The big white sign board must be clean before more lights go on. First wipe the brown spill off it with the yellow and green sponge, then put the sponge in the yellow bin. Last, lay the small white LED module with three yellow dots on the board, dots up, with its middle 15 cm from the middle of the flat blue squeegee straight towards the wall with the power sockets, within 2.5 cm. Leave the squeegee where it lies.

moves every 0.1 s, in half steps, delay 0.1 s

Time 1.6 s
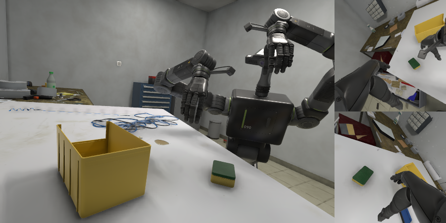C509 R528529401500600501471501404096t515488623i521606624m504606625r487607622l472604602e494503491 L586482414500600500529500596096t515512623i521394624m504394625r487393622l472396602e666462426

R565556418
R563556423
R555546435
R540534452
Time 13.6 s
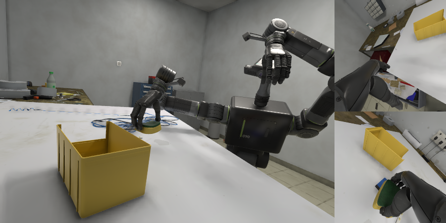C509 R484543419509600496430504429074t516501624i521590625m504589625r487585621l472585609e488529511 L586491414500600500529500596096t515512623i521394624m504394625r487393622l472396602e659480416

R486448447488534481500
R485450445488534481500e508466447
R483454444487534484500e509466450
R479456441485534485500
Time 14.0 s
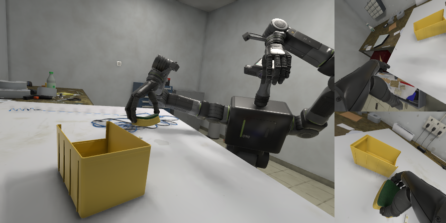C509 R481534408520597486417509445073t516501624i521590625m504589625r487585621l472585609e489523500 L586491414500600500529500596096t515512623i521394624m504394625r487393622l472396602e659480416

R478460438486534487500
R477464436486534487500
R473468431484534487500
R469470428482534488500 L503498501
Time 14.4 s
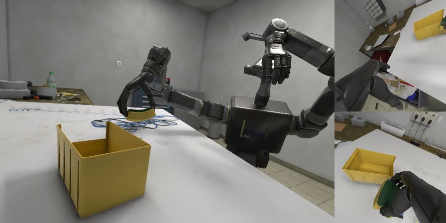C509 R476527396524593472408514464073t516501624i521590625m504589625r487585621l472585609e491517490 L586491414500600500529500596096t515512623i521394624m504394625r487393622l472396602e659480416

R465476424482534488500
R462480421481534491500e529478426
R461484419481534491500e535482424
R463488424482532494500e538482427
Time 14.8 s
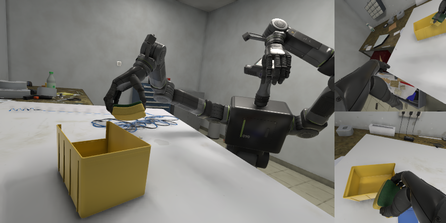C509 R469523381524587457403518483073t516501624i521590625m504589625r487585621l472585609e496514477 L586491414500600500529500596096t515512623i521394624m504394625r487393622l472396602e659480416

R470490439485526496500
R479492457490518498500
R489494479493510499500
hold
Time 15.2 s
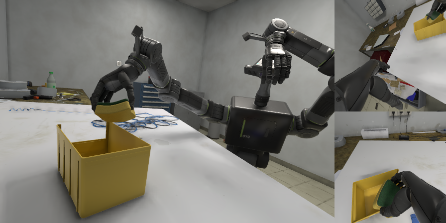C509 R464521369520582447402521496073t516501624i521590625m504589625r487585621l472585609e502511465 L586491414500600500529500596096t515512623i521394624m504394625r487393622l472396602e659479417

hold
hold
hold
R495500483497508499500
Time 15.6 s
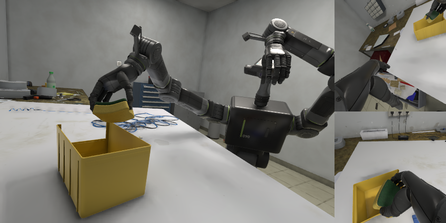C509 R463521369519582445402521497073t516501624i521590625m504589625r487585621l472585609e503511464 L586491414500600500529500596096t515512623i521394624m504394625r487393622l472396602e659479417

R485508465493514499500
R479524450490518498500
R478544453490518498500
R485566465490514498500
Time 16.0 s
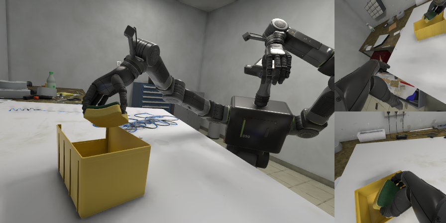C509 R460524362516579441403522504073t516501624i521590625m504589625r487585621l472585609e507511458 L586491414500600500529500596096t515512623i521394624m504394625r487393622l472396602e659480416

R492582482493510499500
R497588497
R501584502
R503570503e478532516
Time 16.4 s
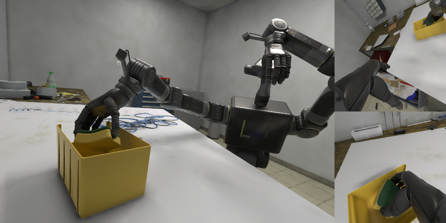C509 R457540358513577437403524509073t516501624i521590625m504589625r487585621l472585609e505519457 L585491414500600500529500596096t515512623i521394624m504394625r487393622l472396602e659479417

R504554500
R503528503
R503510503
hold
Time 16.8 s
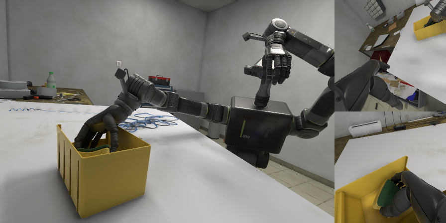C509 R458549358513577437403524509073t516501624i521590625m504589625r487585621l472585609e502524460 L586491414500600500529500596096t515512623i521394624m504394625r487393622l472396602e659480417

hold
hold
Rt499505501i500499500m500501500r500500501l500502500
Rt499497501i500506501m500507500r500508501l500509498
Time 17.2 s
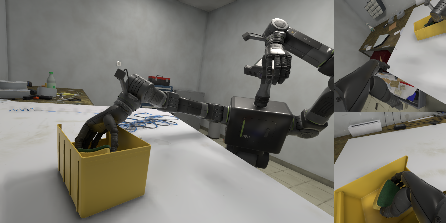C509 R458550358513577437403524509074t516501624i521590625m504589625r487585622l472585609e502524460 L586491414500600500529500596096t515512623i521394624m504394625r487393622l472396602e659480417

Rt500490500i500510500m500514500r500518500l500514495
Rt500489499i500511500m500514500l500514494
Rt500491498i500509498m500510499r501512499l500509496
Rt500496499i500507499m500504500r500506499
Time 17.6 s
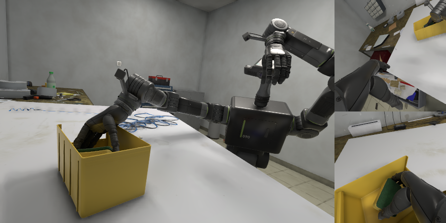C509 R458550358513577438403524509096t515489624i521602625m504604626r487603622l472600604e502524460 L586491414500600500529500596096t515512623i521394624m504394625r487393622l472396602e659480417

Rt500499500i500503499m500501500
Rl500502499
R503486503
R504466505l500502499
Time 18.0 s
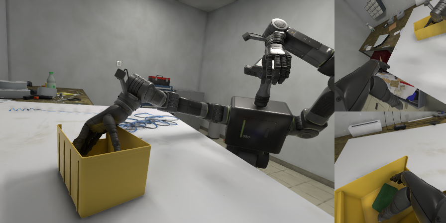C509 R458550358513577437403524509096t515488623i521603625m504607625r487607621l472603603e502524460 L586491414500600500529500596096t515512623i521394624m504394625r487393622l472396602e659480417

R507438506
R508412508
R510400509
R511396511
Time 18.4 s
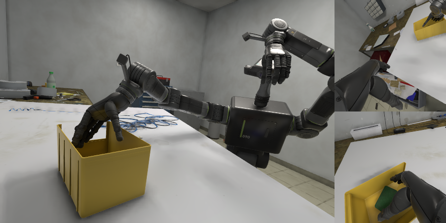C509 R458538359513577437403524509096t515488623i521602625m504606625r487607621l472605602e503520459 L586491414500600500529500596096t515512623i521394624m504394625r487393622l472396602e659480417

R510412509
R508430508
R507458506
R504478505
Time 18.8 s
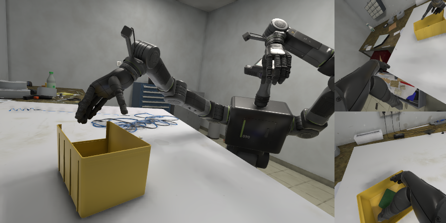C509 R459523360513577437403524509096t515488623i521602625m504606625r487607621l472605602e509512455 L586491414500600500529500596096t515512623i521394624m504394625r487393622l472396602e659480417

hold
hold
hold
hold
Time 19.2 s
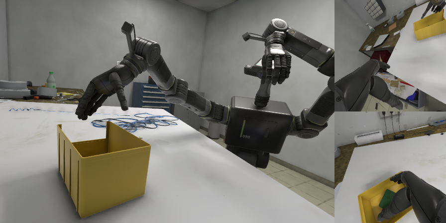C509 R459522360513577437403524509096t515488623i521602625m504606625r487607621l472605602e510510454 L586491414500600500529500596096t515512623i521394624m504394625r487393622l472396602e659480417

hold
hold
hold
hold
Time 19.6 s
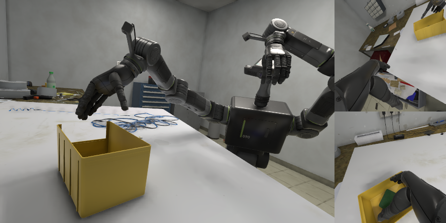C509 R459522360513577437403524509096t515488623i521602625m504606625r487607621l472605602e510510454 L586491414500600500529500596096t515512623i521394624m504394625r487393622l472396602e659480417

R505488507 L504490505
R506466508498500501500e516486491 L506474508498500501500e501478508
R507440510e533466481 L505452511496500502500e502460514
R506426508496500502500e563438469 L505438511e500450515
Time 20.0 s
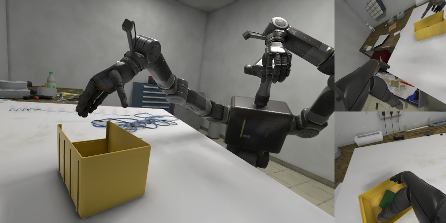C509 R459518360513576437403524509096t515488623i521602625m504606625r487607621l472605602e510510454 L586488415500600500529500596096t515512623i521394624m504394625r487393622l472396602e659479417

R507428512e582412467 L504442505e495458509
R511424515496500502500e568404486 L502452495502500499500e493466505
R512424519e538420508 L500468489e497472499
R507448517e512454512 L498488490502500499500e499484494
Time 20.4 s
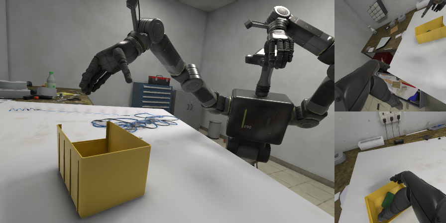C509 R460503363513575435403523508096t515488623i521602625m504606625r487607621l472605602e522495450 L586477415500600499529501596096t515512623i521394624m504394625r487393622l472396602e659469420

hold
hold
L504498498
R505492502498500501500
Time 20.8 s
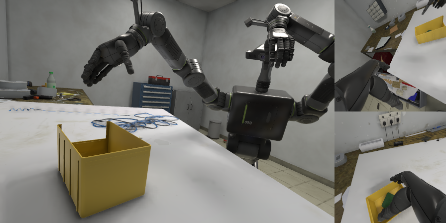C509 R460500364512575434403523508096t515488623i521602625m504606625r487607621l472605602e524489452 L585477414500600500529500596096t515512623i521394624m504394625r487393622l472396602e659468419

hold
R505492507m500499500
Ri499504499m500486500r500493501l500499501
Ri497504498m500460489r500464498l501482507 L503498501
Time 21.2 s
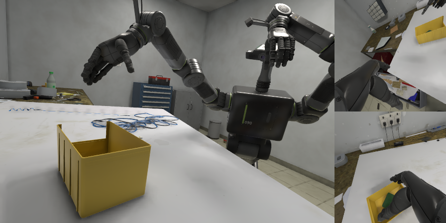C509 R460499364512574434403523508096t515488623i521602625m504606625r487607621l472605602e523489452 L586477414500600500529500596096t515512623i521394624m504394625r487393622l472396602e659467419

Ri495503498m502444466r502438473l505451501
Ri496501499m502455453r503446452l507438474
Rm502479463r502472453l505456452
Rm501495482r501494474l502484461
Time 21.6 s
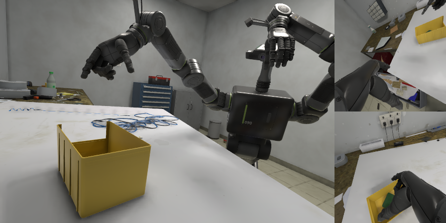C509 R460499364512574434403523508073t515488623i516606623m506545585r490542585l478544591e523489453 L586477414500600500529500596096t515512623i521394624m504394625r487393622l472396602e659467419

Rm500499494r500499492l500500481
Rr500500498
Rm500500499r500500498l500501497
Rl501500498
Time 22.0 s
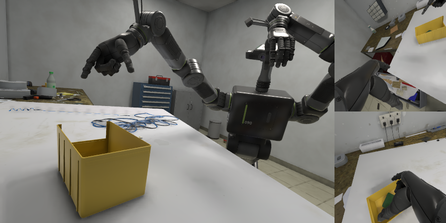C509 R460499364512574434403523508072t515488623i516606623m506543575r490540570l478539561e523489453 L586477414500600500529500596096t515512623i521394624m504394625r487393622l472396602e659467419

Rr500500498l501500499
Rr500500498
hold
hold
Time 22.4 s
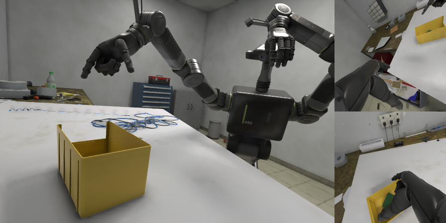C509 R460499364512574434403523508072t515488623i516606623m506543575r490540567l479539560e523489453 L586477414500600500529500596096t515512623i521394624m504394625r487393622l472396602e659467419

hold
hold
R505504511503492501500t500510502i500488502
R503512523505484502500t500515501i500483499
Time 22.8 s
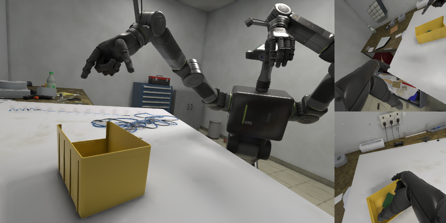C509 R460499364512574434403523508072t515488623i516605624m506543575r490540567l479539560e523489453 L586477414500600500529500596096t515512623i521394624m504394625r487393622l472396602e659467419

R501522537508474503500t500515499i499484495
R502528545510466502500t500511494i500487487
R503530549511460504500t500510489i501488485
R506530550511458506500t500511484i501489489
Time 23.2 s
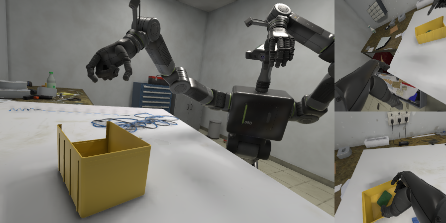C509 R460504370521578441403521492041t515507621i515582615m506543575r490540567l479539560e511498460 L585477414500600500529500596096t515512623i521394624m504394625r487393622l472396602e659467419

R506528550511458506500t501510488i501492495
R505530548511458506500t501509493i500498499
R503530549509458507500t500503498i500498500 L503498501
R503532549510458509500t500504499
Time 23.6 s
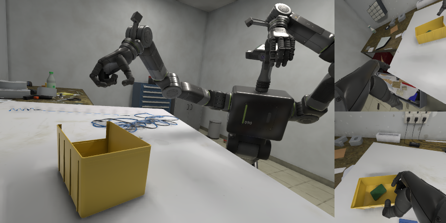C509 R461510379532583454407518468024t517519607i516573608m506543575r490540567l479539560e503505469 L586477414500600500529500596096t515512623i521394624m504394625r487393622l472396602e659467419

R503530549508458509500t500501499i501497499m500500499r500501499
R505532548508460509500i500499500m500500499
R505530548508460509500i500498500
R504532550508460509500t500504500i500495499m500500498r500500498l500501498
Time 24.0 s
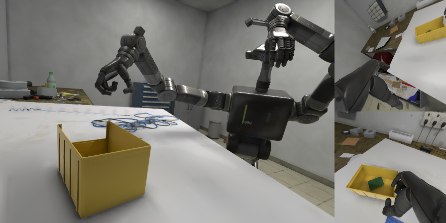C509 R462517389537587468418515445022t516521606i517571607m506544574r490540566l479539560e498511476 L586477414500600500529500596096t515512623i521394624m504394625r487393622l472396602e659467419

R505530548507458510500t500500501i500499500m500500501r500499500l500501500
R506532550506458513500t501501500i500502500m500500501r500500501l500500501
R506532550506458513500r500500501
R504532550506460513500
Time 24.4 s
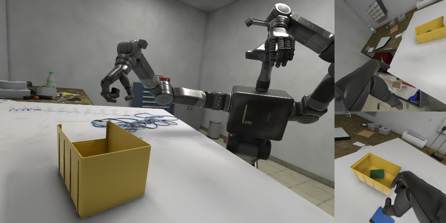C509 R462523398537591483434512426020t517522606i517570607m506543574r490540566l479539560e495516483 L586477414500600500529500596096t515512623i521394624m504394625r487393622l472396602e659467419

R506530550505460511500
R508532549503460512500
R508532549501460513500
R506532550501460513500
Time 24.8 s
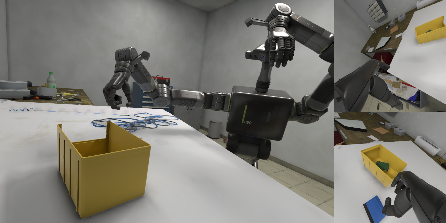C509 R463530408532594494455510411020t517522606i517571607m506544574r490540566l479539560e492520490 L586477414500600500529500596096t515512623i521394624m504394625r487393622l472396602e659467419

R507532551501460513500
R507532551501458513500
R507532551499458513500
R507532551497460514500
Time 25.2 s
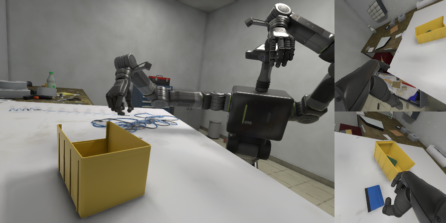C509 R463537417524597502479507402020t517522606i517571607m506544574r490540566l479539560e490523498 L586477414500600500529500596096t515512623i521394624m504394625r487393622l472396602e659467419

R508532553497460512500
R508532553497460512500
R508534553497458512500
R508534553495458513500
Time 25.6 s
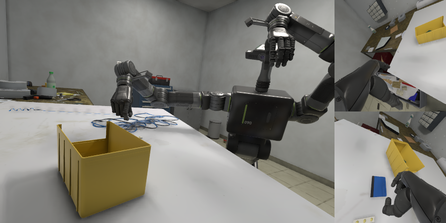C509 R464544427515599505505505400020t517522606i517571607m506544574r490540566l479539560e490526507 L586477414500600500529500596096t515512623i521394624m504394625r487393622l472396602e659467419

R508534553494460511500
R508532553491460510500
R507532551491462510500
R506530550493464509500
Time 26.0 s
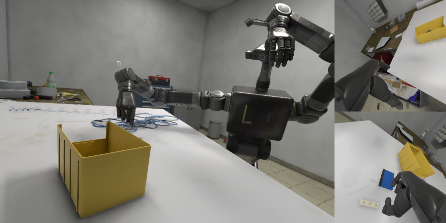C509 R464551437506600503531501405020t517522606i517571607m506544574r490540566l479539560e490525518 L586477414500600500529500596096t515512623i521394624m504394625r487393622l472396602e659467419

R506524539494472507500
R504516529495478504500
R504508515
hold
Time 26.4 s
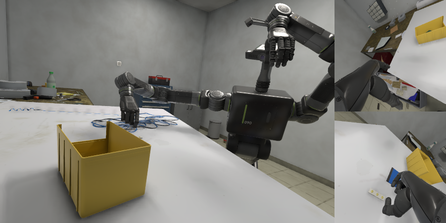C509 R464555443501600500547500412020t517522606i517571607m506544574r490540566l479539560e491523526 L586477414500600500529500596096t515512623i521394624m504394625r487393622l472396602e659468419

hold
hold
hold
hold
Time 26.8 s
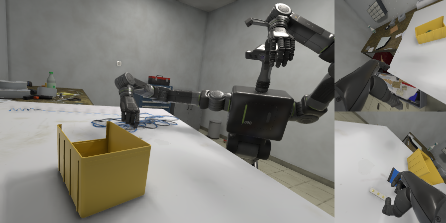C509 R465556444501600500548500412020t517522606i517571607m506544574r490540566l479539560e491522526 L586477414500600500529500596096t515512623i521394624m504394625r487393622l472396602e659468419

R501496502
R500496500
hold
hold
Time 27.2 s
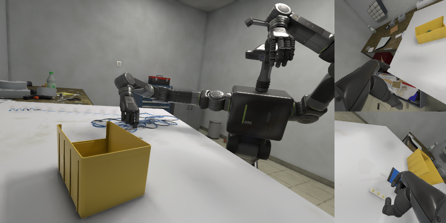C509 R464555444501600500547500412020t517522606i517571607m506544574r490540566l479539560e491522526 L586477414500600500529500596096t515512623i521394624m504394625r487393622l472396602e659468419

hold
R509512505
R515528509
R519542514499500503500
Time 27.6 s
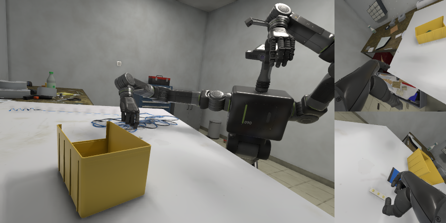C509 R465557444501600500547500412020t517522606i517571607m506544574r490540566l479539560e491522526 L586477414500600500529500596096t515512623i521394624m504394625r487393622l472396602e659467419

R519546514499500503500
R515542511
R511534506
R506526504
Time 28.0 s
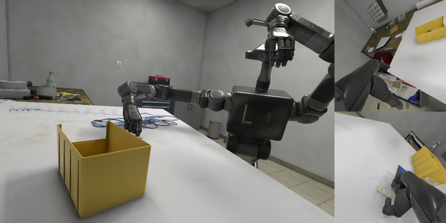C509 R468566446500600500548500412020t517522606i517571607m506544574r490540566l479539560e492519532 L586477414500600500529500596096t515512623i521394624m504394625r487393622l472396602e659467419

R503522503
R503512501
hold
hold
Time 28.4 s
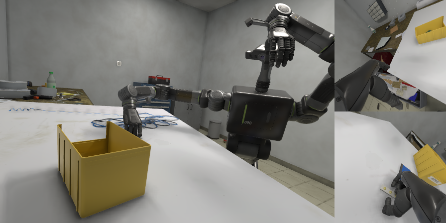C509 R468569446500600500547500412020t517522606i517571607m506544574r490540566l479539560e492518532 L586477414500600500529500596096t515512623i521394624m504394625r487393622l472396602e659468419

Rt500505501i500496501
hold
Rt500504500i500496501
Ri500495500
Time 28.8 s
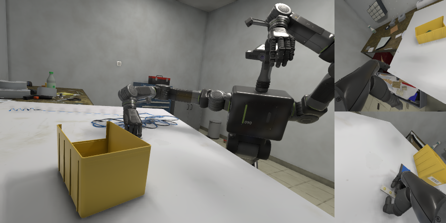C509 R468569446500600500547500412015t517526607i517568608m506544574r490540566l479539560e492518532 L586477414500600500529500596096t515512623i521394624m504394625r487393622l472396602e659468419

Rt500502500i501495500
Rt500502500i500495500
Rt500503500i500496500
Rt500503500i500496501
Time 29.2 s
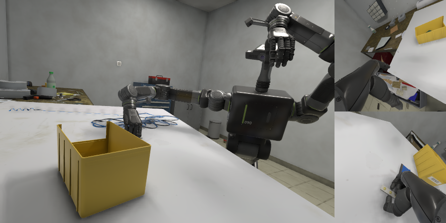C509 R468569446500600500548500412010t517529606i518563607m506543574r490540566l479539560e492518532 L586477414500600500529500596096t515512623i521394624m504394625r487393622l472396602e659468419

Rt500503500i500496501
Rt500503500i500495500
Rt500503500i500495500
Rt500500499i500499499l500500499
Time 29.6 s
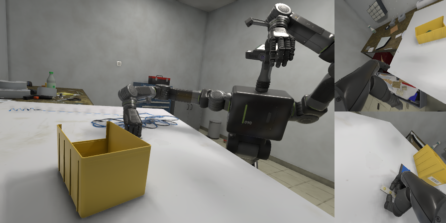C509 R468569446500600500547500412005t517532607i518559608m506543574r490540566l479539560e492518532 L586477414500600500529500596096t515512623i521394624m504394625r487393622l472396602e659468419

Rt501502498i501497498m500500498r500500498l500500498
Rm500500497r500500497l501500497
Rt501504498i501495498m500500497r500500497
Rm500500497r500500497l501501497
